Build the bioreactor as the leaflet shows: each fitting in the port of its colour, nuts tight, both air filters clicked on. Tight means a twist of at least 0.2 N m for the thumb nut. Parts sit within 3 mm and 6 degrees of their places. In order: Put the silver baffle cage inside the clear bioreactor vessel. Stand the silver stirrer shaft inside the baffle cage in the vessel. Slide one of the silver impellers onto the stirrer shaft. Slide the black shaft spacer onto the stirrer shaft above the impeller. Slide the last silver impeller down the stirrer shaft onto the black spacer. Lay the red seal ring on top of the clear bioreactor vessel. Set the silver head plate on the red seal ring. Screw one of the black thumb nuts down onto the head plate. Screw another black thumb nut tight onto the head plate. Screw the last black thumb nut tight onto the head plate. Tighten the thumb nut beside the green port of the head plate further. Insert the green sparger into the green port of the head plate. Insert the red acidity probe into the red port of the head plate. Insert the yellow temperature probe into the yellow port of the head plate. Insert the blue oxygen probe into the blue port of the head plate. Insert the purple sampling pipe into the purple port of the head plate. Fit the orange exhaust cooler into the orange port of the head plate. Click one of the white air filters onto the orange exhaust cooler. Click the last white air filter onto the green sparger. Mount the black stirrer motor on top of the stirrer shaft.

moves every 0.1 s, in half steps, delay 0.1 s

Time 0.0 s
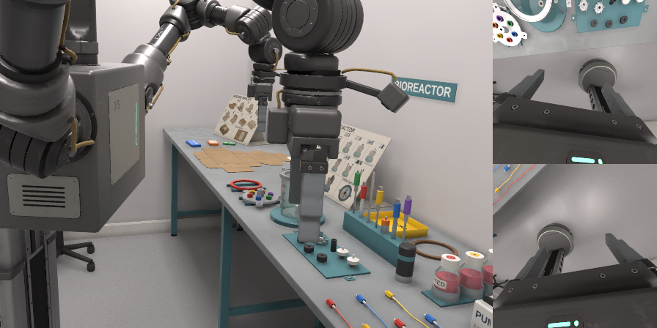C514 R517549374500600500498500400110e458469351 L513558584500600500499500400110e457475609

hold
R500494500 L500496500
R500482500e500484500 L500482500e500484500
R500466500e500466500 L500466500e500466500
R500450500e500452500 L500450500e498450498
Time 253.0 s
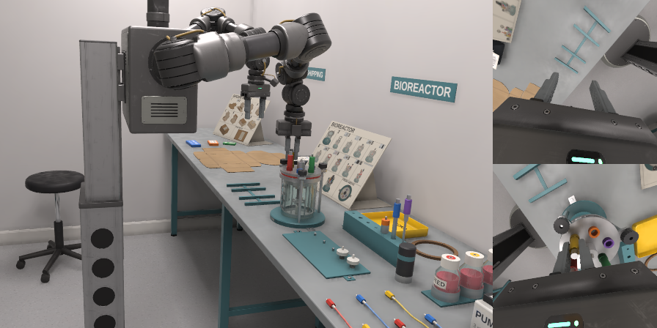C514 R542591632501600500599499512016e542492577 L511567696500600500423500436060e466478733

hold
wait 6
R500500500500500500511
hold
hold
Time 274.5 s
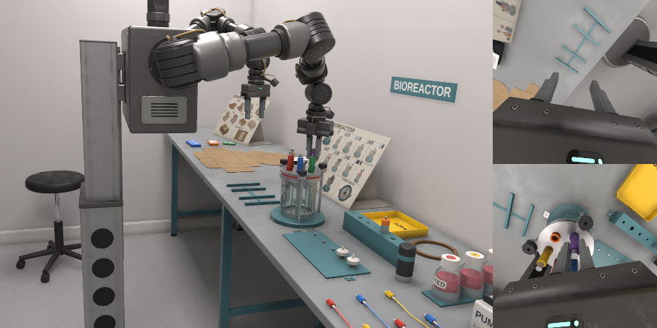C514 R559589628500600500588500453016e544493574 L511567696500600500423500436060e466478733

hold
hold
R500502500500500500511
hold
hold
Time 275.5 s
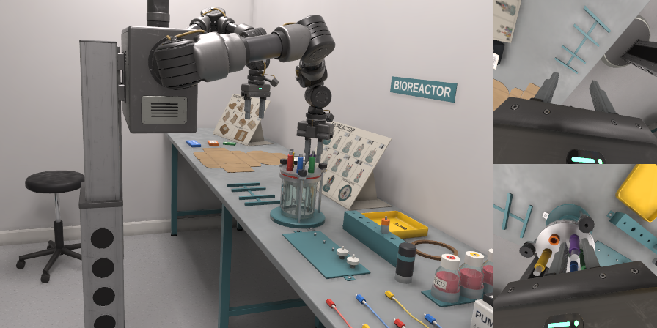C514 R559591628500600500588500453027e544494574 L511567696500600500423500436060e466478733

R502430496
R505430490
R520452468
R538482444500500500503e513478453
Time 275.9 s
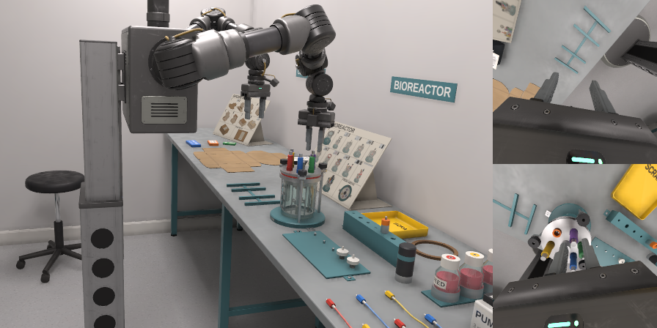C514 R560580627500600500588500453027e543486572 L511567696500600500423500436060e466478733

R557512418e523494436
R567528403500500500505
R572540395
R570546395
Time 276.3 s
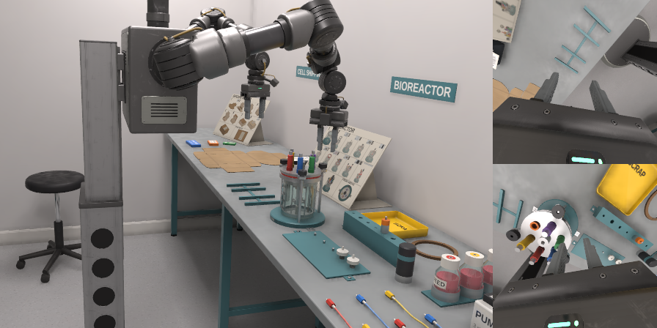C514 R569580613500600500588500453032e547485560 L511567696500600500423500436060e466478733

R570550395e528544427
R569550399500500500503e526552428
R570554397e522556430
R569556399e517558437
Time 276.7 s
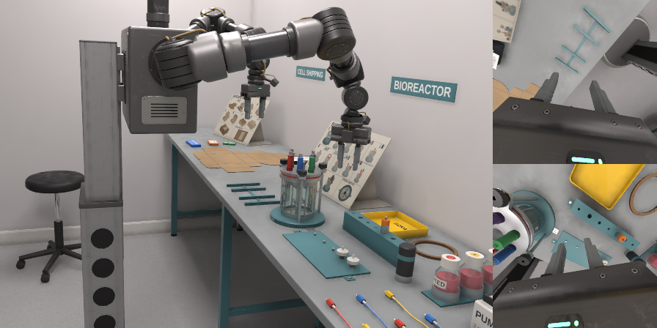C514 R583589593500600500588500453035e552493546 L511567696500600500423500436060e466478733

R567558401e513564451
R563556406e509560459
R553550419e505552470
R543542436500500500503e504546482
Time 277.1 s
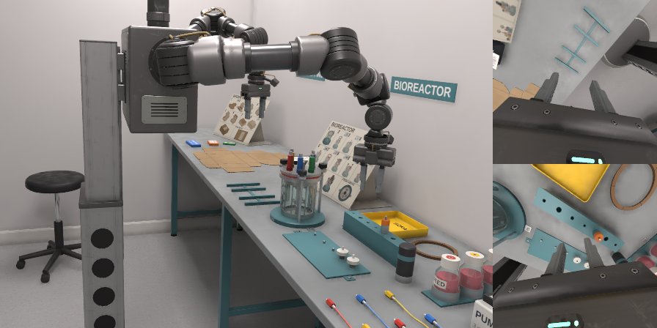C514 R596600573500600500588500453035e555504535 L511567696500600500423500436060e466478733

R531530457e503536492
R521524470e500530498
R514516481
R507512489
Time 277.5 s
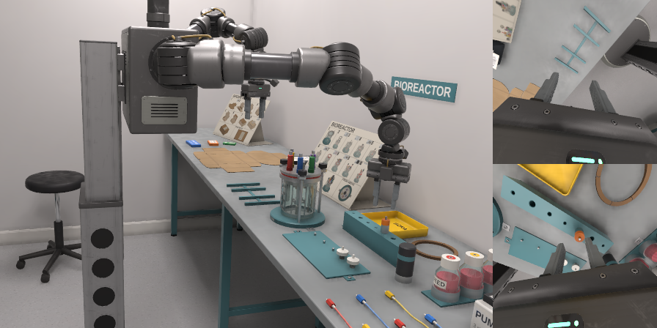C514 R603607563499600500588501453038e555512533 L511567696500600500423500436060e466478733

R503506494
hold
hold
hold
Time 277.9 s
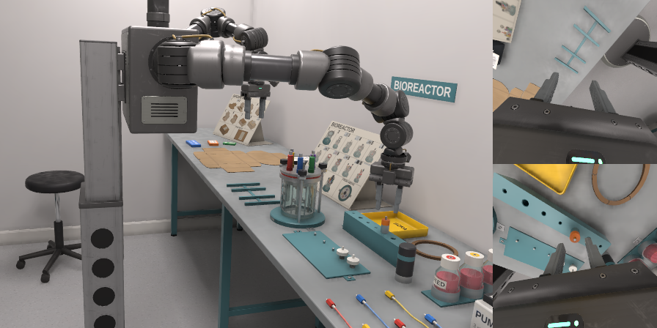C514 R604609562500600500588500453038e555514533 L511567696500600500423500436060e466478733

hold
R500508500500510500500
R502520500500516500500
R500538500500514500500
R500550500500508498500
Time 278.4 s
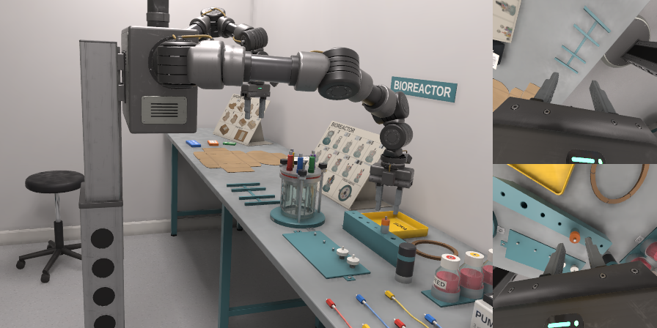C514 R604611562500600500586500449038e555515533 L511567696500600500423500436060e466478733

R500550500
R500538500
R500520500500500500500
hold
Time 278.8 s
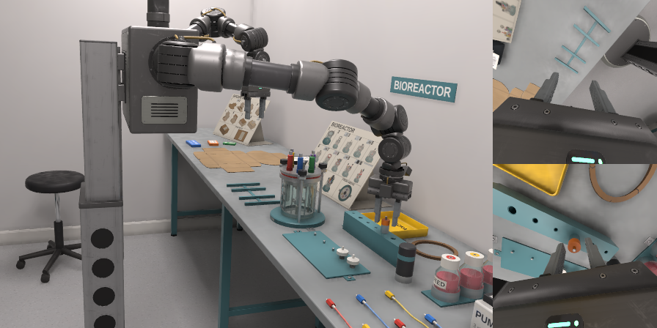C514 R604620562500600500584500446038e555522535 L511567696500600500423500436060e466478733

hold
R498500500500500500473
hold
hold
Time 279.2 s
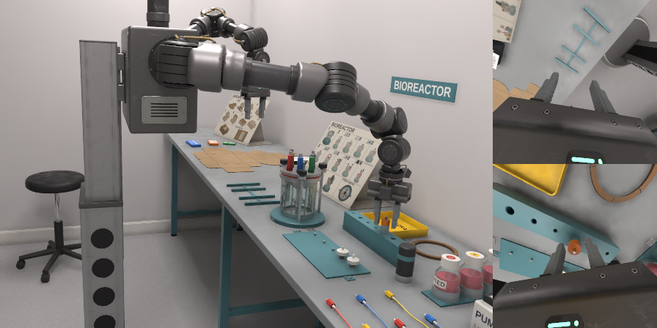C514 R604620562500600500584500446038e555523536 L511567696500600500423500436060e466478733

hold
R500498500
hold
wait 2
R500472500
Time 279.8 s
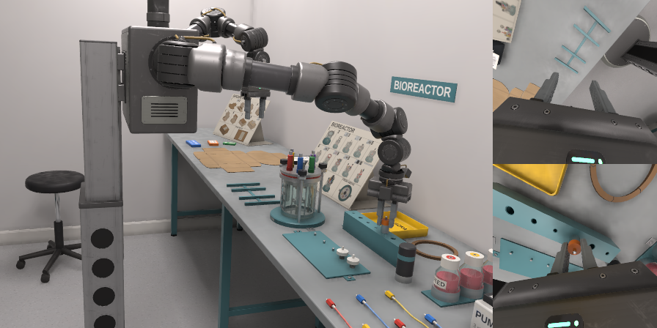C514 R604620562500600500584500446021e555523536 L511567696500600500423500436060e466478733

R498446502
R488422517
R472416537
R455412563e500430498
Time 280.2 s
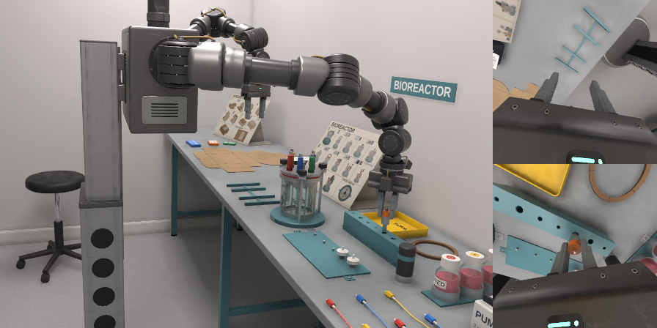C514 R604612563500600500584500446021e555517533 L511567696500600500423500436060e466478733

R441412580
R434414591
R429418595
R429420599e488436551
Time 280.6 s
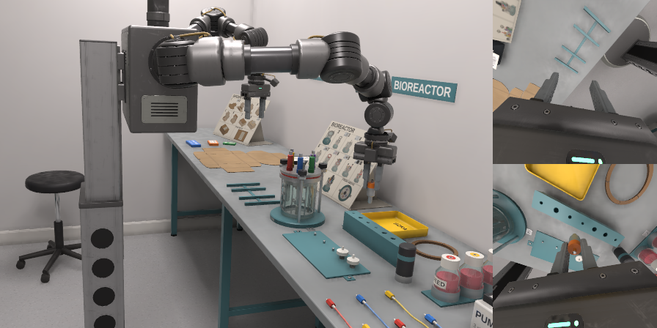C514 R593595577501600500584499446021e555504534 L511567696500600500423500436060e466478733

R427424599e484432559
R427426601e478430570
R424432602e474438572
R424436604e469444579
